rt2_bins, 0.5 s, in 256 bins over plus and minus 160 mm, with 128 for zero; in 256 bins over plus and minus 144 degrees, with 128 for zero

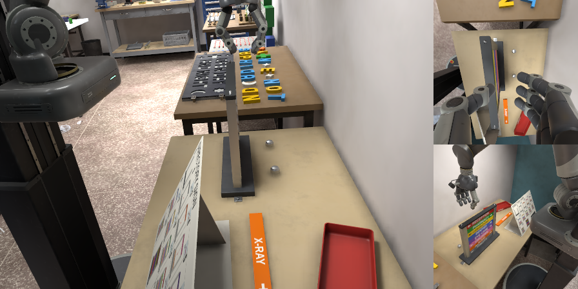R 497 301 392, 4 1 -100, 100 4 4, 43, tips 0 -34 176, 30 31 178, 0 32 178, -30 31 178. Base. Camera 610 -715 623, -19 86 -48, 98 17 -9

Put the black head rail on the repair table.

0 101 94 109 128 128 132 184 128 128 128 128 128 128 128 128 128 128 128 128 128 128 128
